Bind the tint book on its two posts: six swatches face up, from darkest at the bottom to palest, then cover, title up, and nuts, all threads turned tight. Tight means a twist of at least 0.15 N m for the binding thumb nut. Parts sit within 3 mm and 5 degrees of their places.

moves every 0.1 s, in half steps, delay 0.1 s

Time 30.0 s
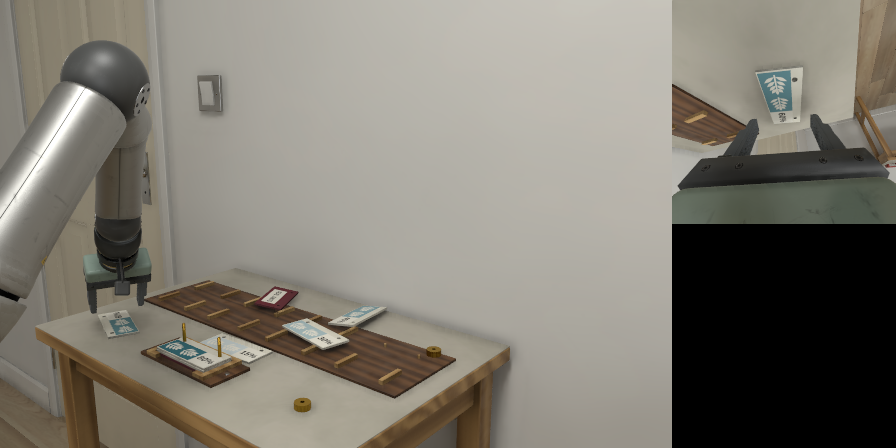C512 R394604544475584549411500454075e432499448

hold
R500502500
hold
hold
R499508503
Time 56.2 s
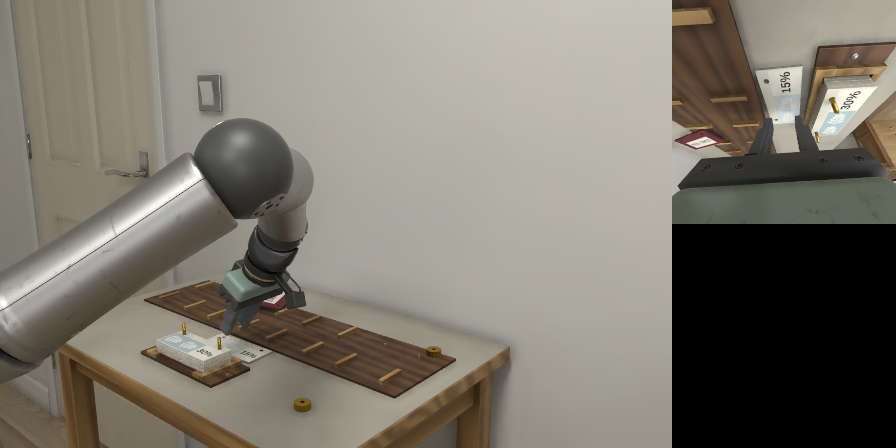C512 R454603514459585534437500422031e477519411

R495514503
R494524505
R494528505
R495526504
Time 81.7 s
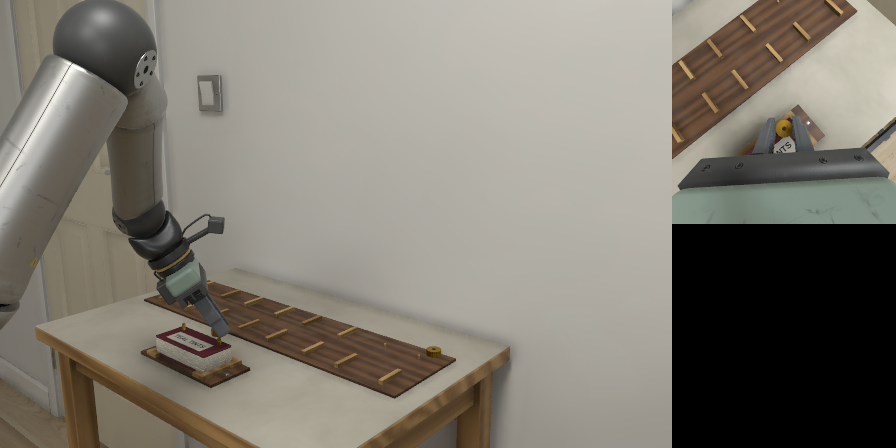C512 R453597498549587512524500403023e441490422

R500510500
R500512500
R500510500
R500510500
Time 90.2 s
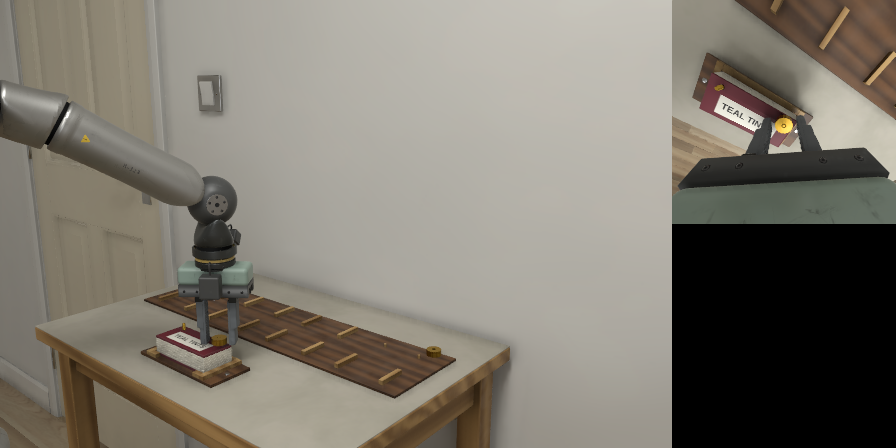C512 R451602497500600500599500513035e383500457

R499500498500394500500
R500500500500392500500
R500500500500392500500
R500500500500394500500
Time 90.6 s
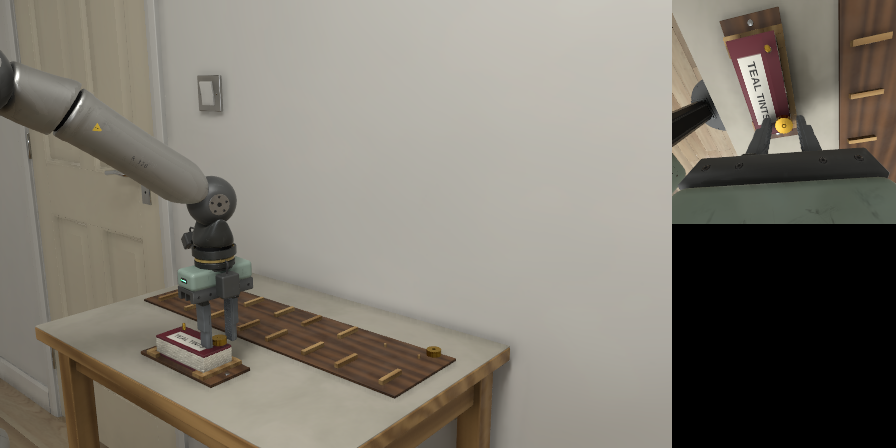C512 R451602497500600500558500582035e391494452

R500498500500394500500e530484479
R500498500500394500500
R498500501500394500500
R500500500501394502500
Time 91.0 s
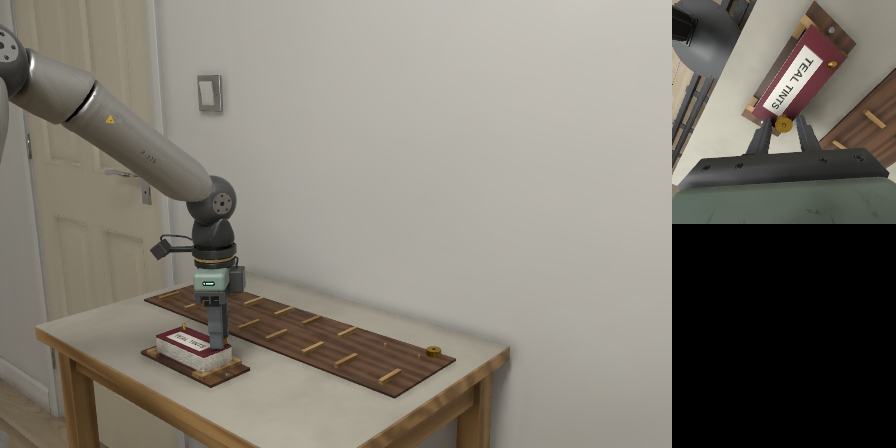C512 R451602497500600500480500598035e398490447

R500500500500394500500
R500500500500394500500e523492487
R500500500500394500500
R500500500500394500500
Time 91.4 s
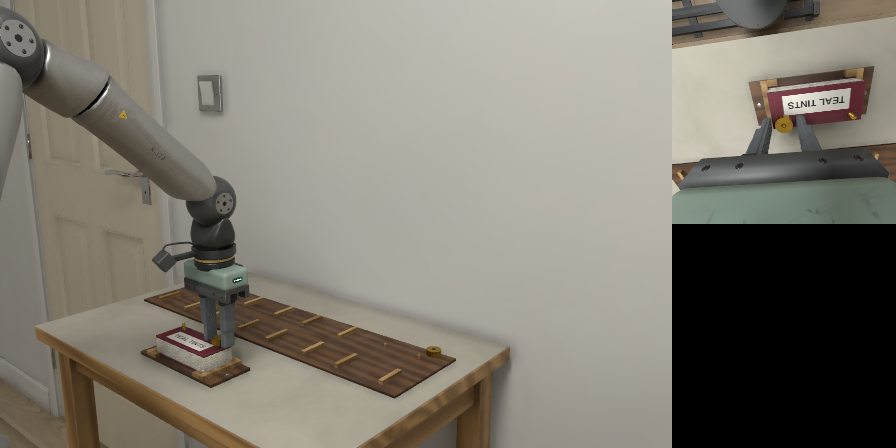C512 R451602497500600500415500552035e404488443

R502500499500394500500
R500500500500394500500
R500500500500392500500
R500500500500394500500e517498490
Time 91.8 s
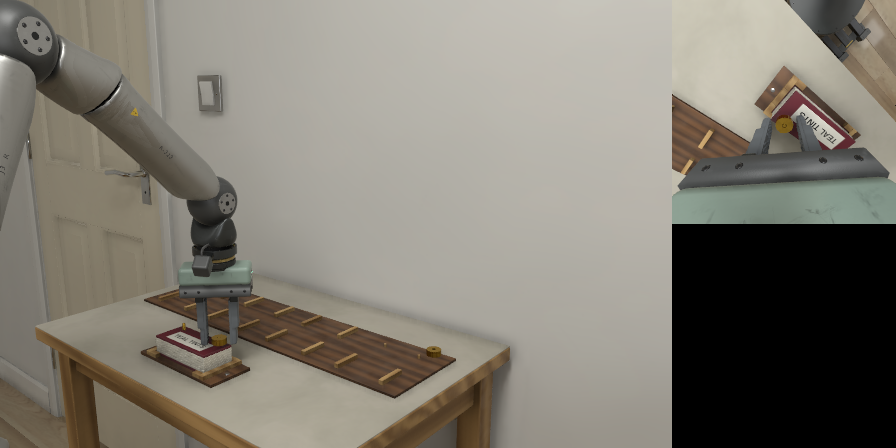C512 R451602497500600500404500474035e410487440

R500500500500394500500
R498500501500392500500
R502500499500394500500
R500500500500394500500
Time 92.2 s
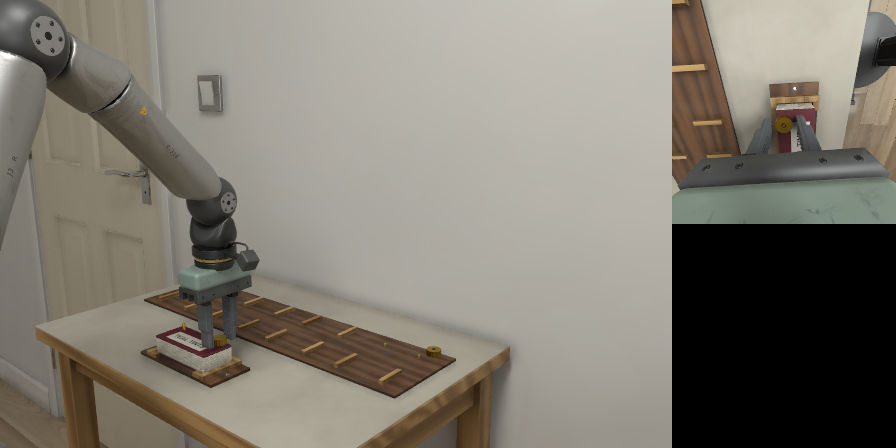C512 R451602497500600500454500411035e414486438

R500500500500394500500
R500500500500394500500
R500500500500394500500e514498491
R500500500500400500500
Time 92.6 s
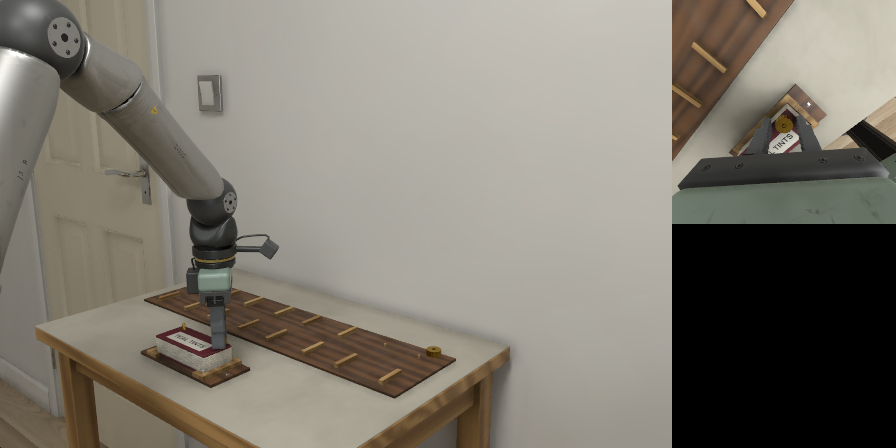C512 R451602497500600500532500405035e419486435

R500500500500438500500
hold
hold
R498500501500500500500
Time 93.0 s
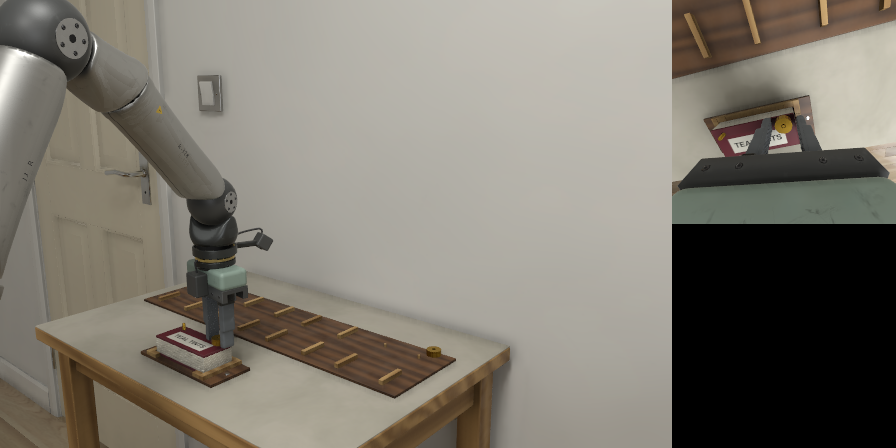C512 R451602497500600500565500424035e420486435

R500500500500500500465
R500500500500506500500
R500500500500518500500
R500500500500552500500
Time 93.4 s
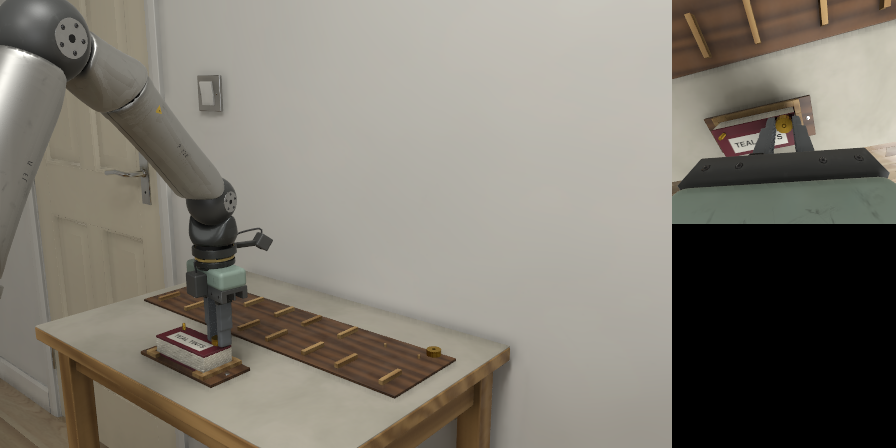C512 R451602497500600500562500422023e420486435

R500500500500586500500
R500500500500600500500
R500500500500604500500
R500500500500604500500e475500512
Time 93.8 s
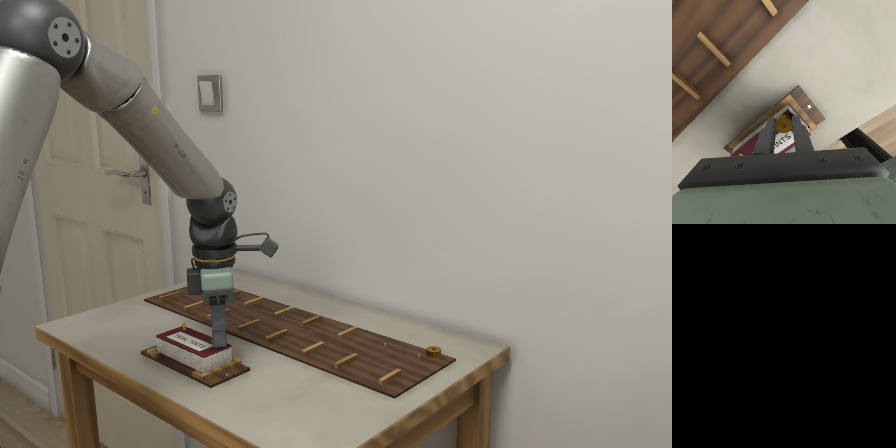C512 R451602497500600500503500400023e416486437

R500500500502602499500
R500500500502602499500
R500502500500604500500
R501502502500604500500
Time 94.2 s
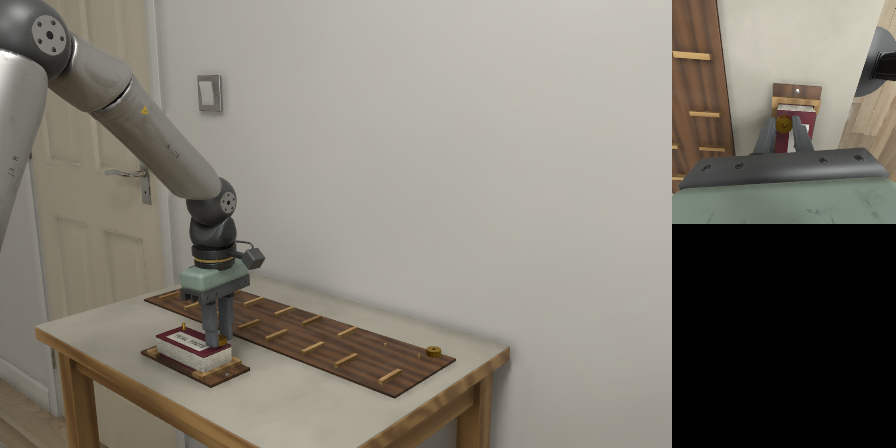C512 R451602497500600500431500427023e411487439

R501502502500602500500
R501500502500602500500e474506514
R501502502500604500500
R501502502499604498500
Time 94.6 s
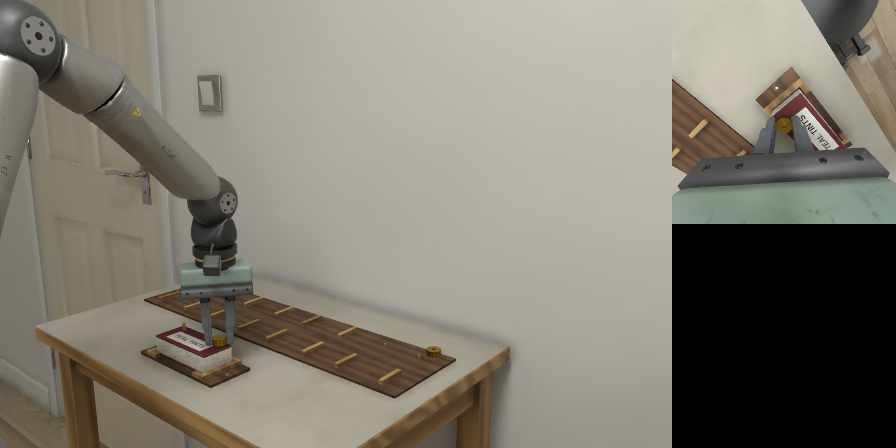C512 R451602497499600500400499498023e406488442

R501502502499604498500
R501502502501604497500
R500502500501602497500e470508516
R501502502500602500500
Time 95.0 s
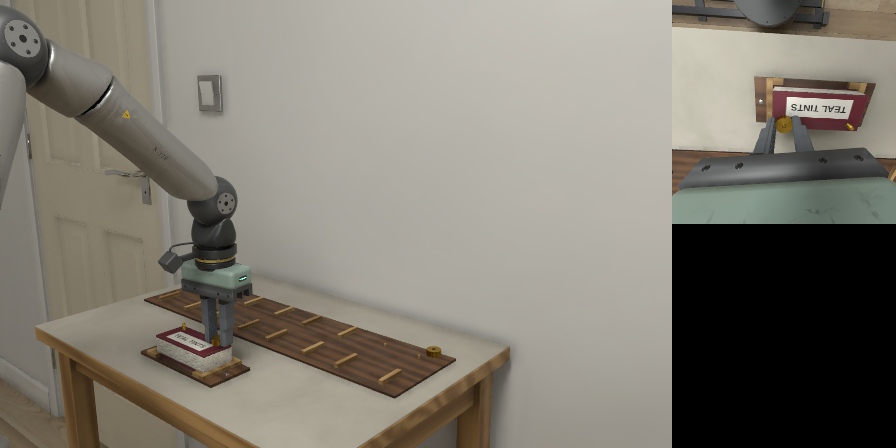C512 R451602497500600500429500570023e401489445

R501502502500602500500
R500502500500604500500e468514521
R502502499500604500500
R502502499500602500500
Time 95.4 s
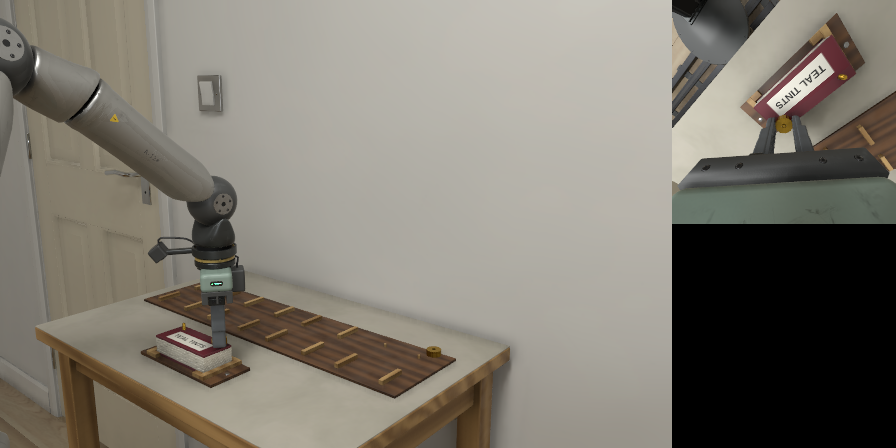C512 R451602497500600500500500600023e394492450

R502502499500602500500
R500502500499604498500e463524526
R500502500500604500500
R500502500500602500500
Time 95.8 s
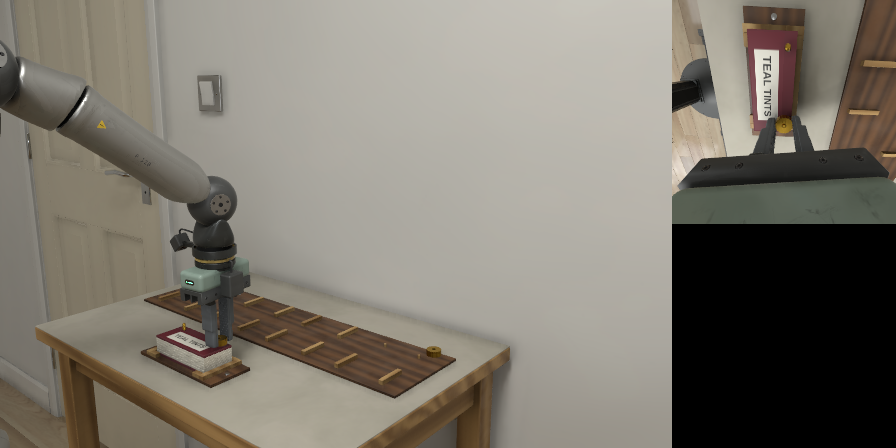C512 R451602497500600500571500570023e387496454

R500502500498598501500
R500502500500574500500e471526522
R500502500500548500500
R500502500500536500500
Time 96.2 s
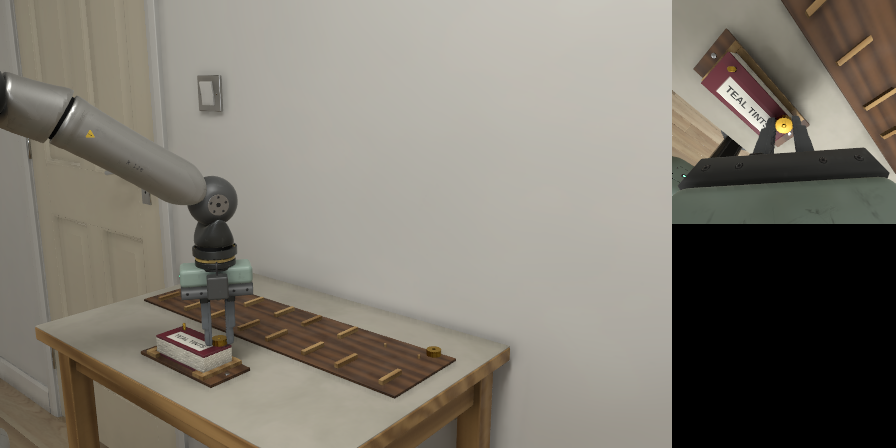C512 R451602497500600501599500514023e381501459

R500502500498534501500
R500502500498534501500
R500502500500538500500
R500502500500562500500
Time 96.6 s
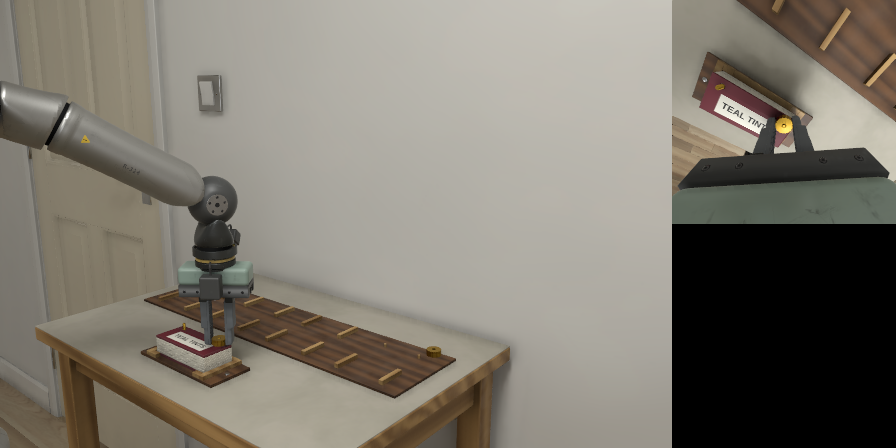C512 R451602497500600500599500487023e379504461

R500502500500588500500
R500502500498600501500
R500502500500596500500e472542526
R500502500500560500500
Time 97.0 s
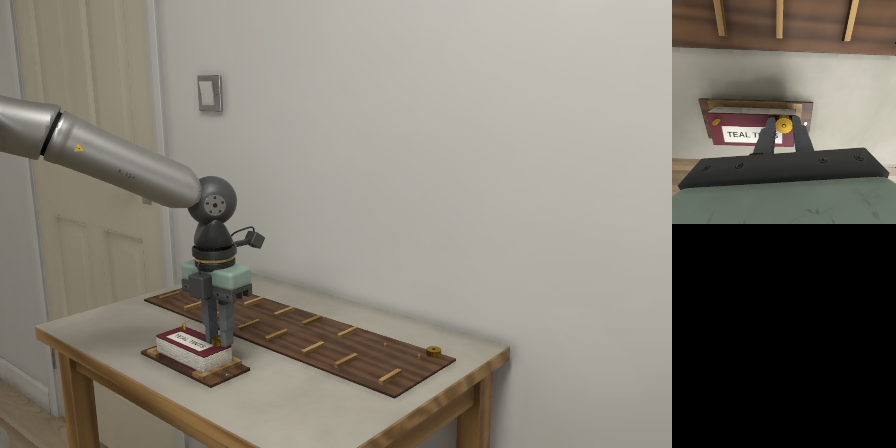C512 R451602497500600500570500429023e373511466

hold
hold
hold
R500502500500494500512
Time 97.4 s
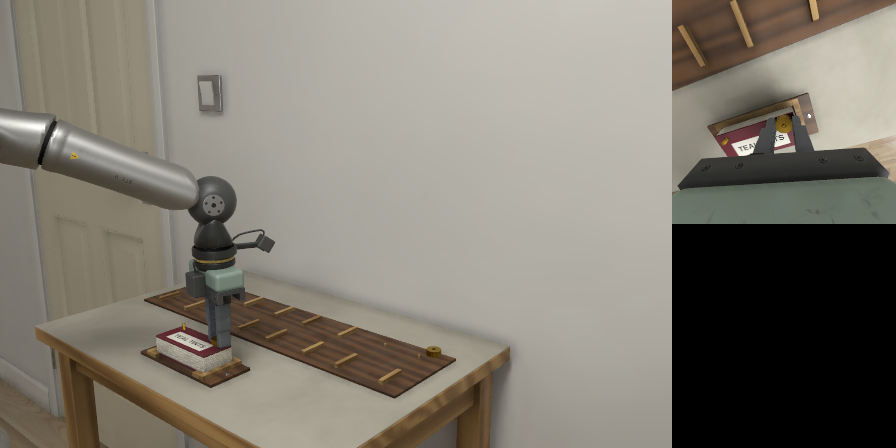C512 R451602497500600500557500418023e372512466

R500502500500482500500
R500502500498446501500
R500500500500412500500
R500498500501396502500
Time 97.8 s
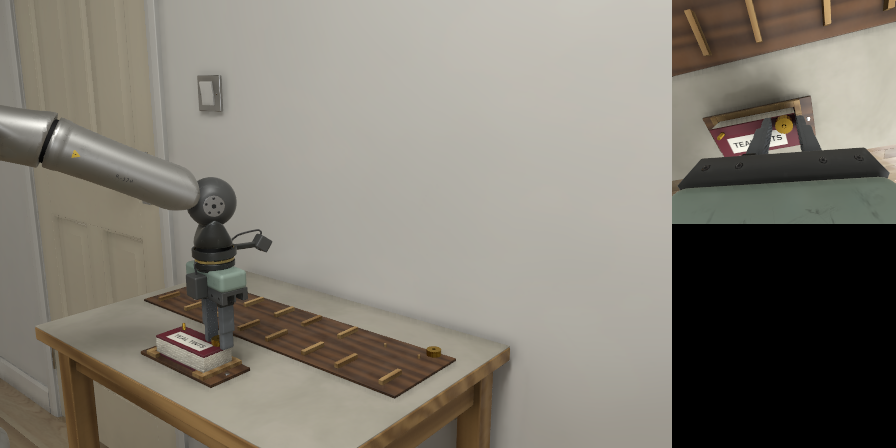C512 R451603497500600500578500438035e375508464

R500498500500392500500e531464477
R500500500500392500500
R499500498500392500500
R502500499500394500500
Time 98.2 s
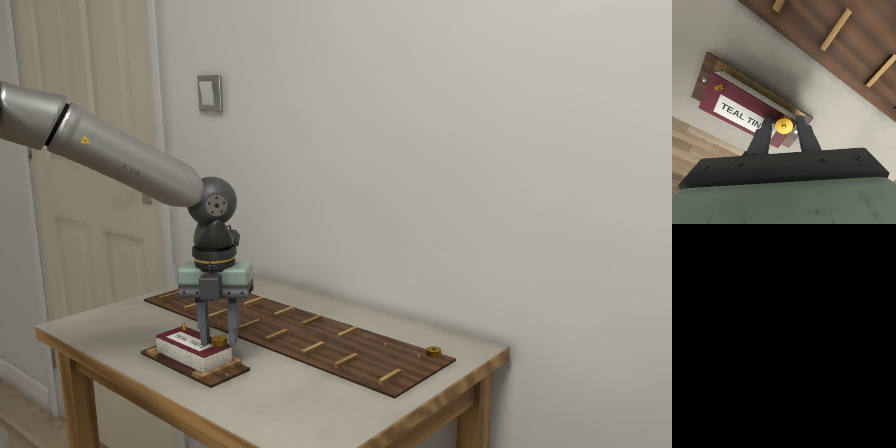C512 R451603497500600500599500515035e383500458

R500500500500394500500
R500500500500392500500e533476476
R500498500500392500500
R498500501500392500500
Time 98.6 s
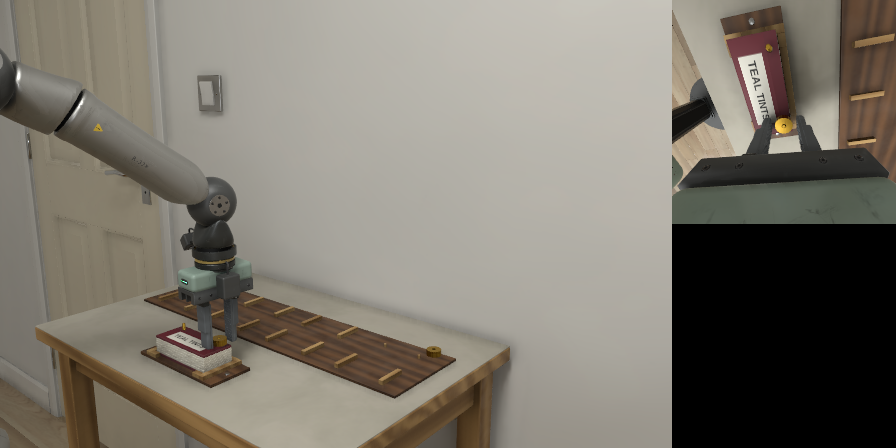C512 R451603497500600500556500583035e390494452

R500500500501394502500
R500500500501394502500e531486481
R500500500500394500500
R500500500500392500500
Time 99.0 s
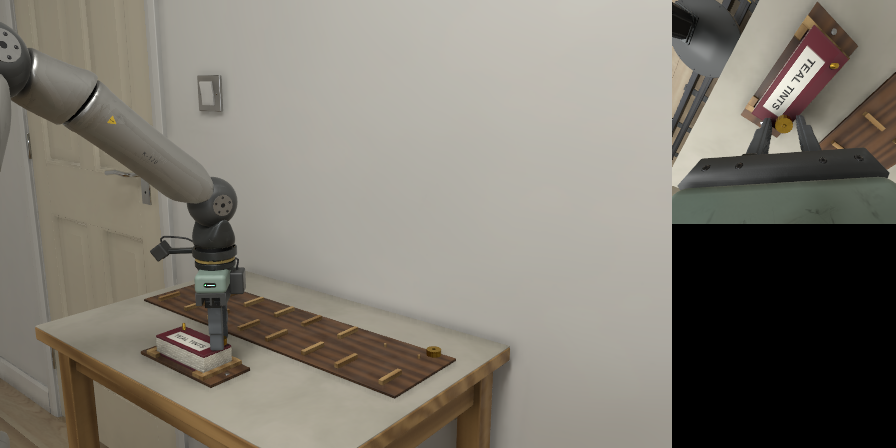C512 R451603497500600500478500597035e398491447

R502500499500392500500
R500498500500394500500
R498500501500394500500
R501500502500392500500
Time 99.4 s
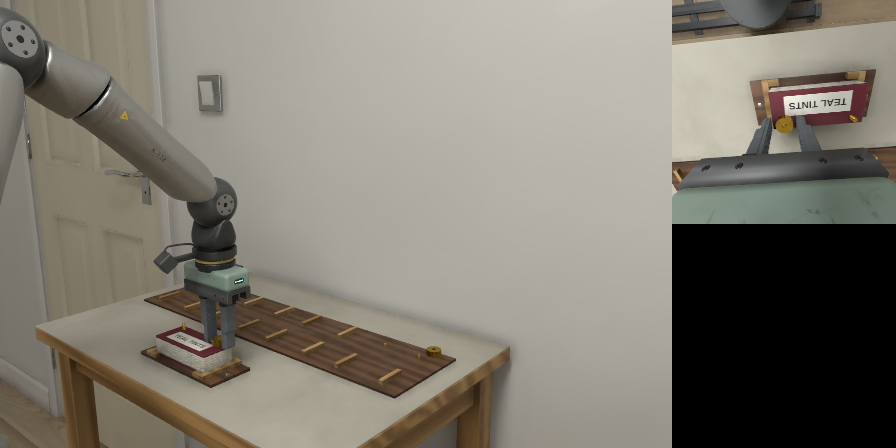C512 R451603497500600500413500550035e405488443

R500500500500392500500e519496489
R500500500500394500500
R500500500500394500500
R502500499500392500500
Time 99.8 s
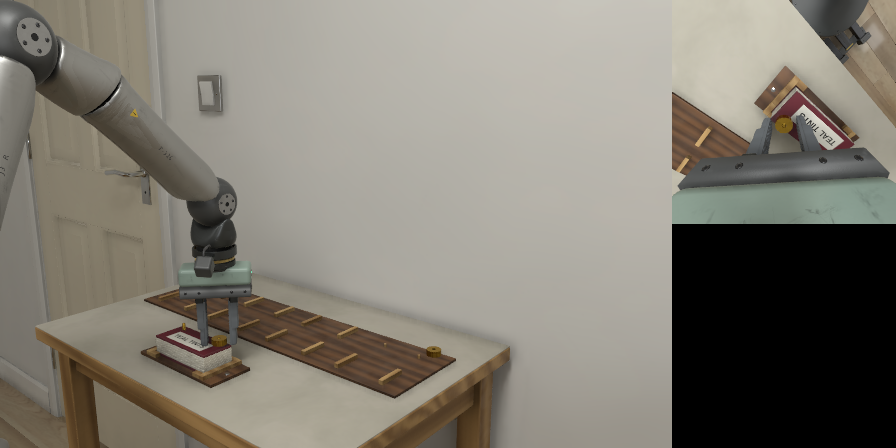C512 R451603497500600500404500470035e410487440

R500500500500392500500
R500500500500394500500
R500500500500394500500
R499500498500392500500e515498491
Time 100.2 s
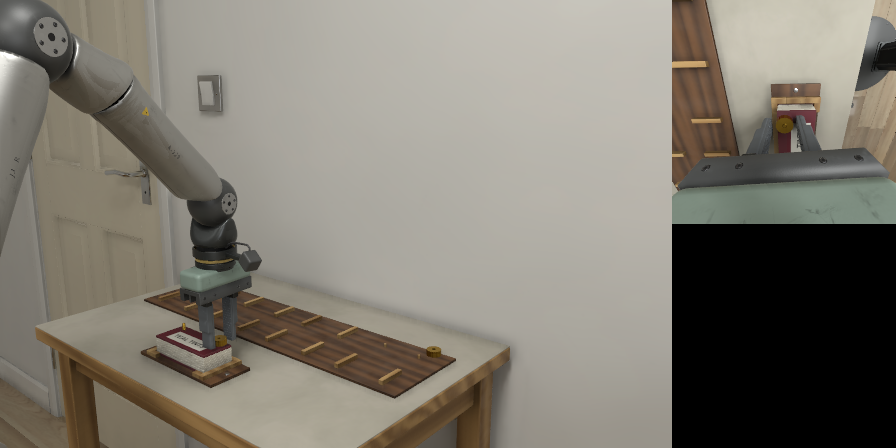C512 R452603497500600500457500410035e415487437

R500500500500392500500
R500500500500394500500
R500500500500400500500
R500500500500438500500
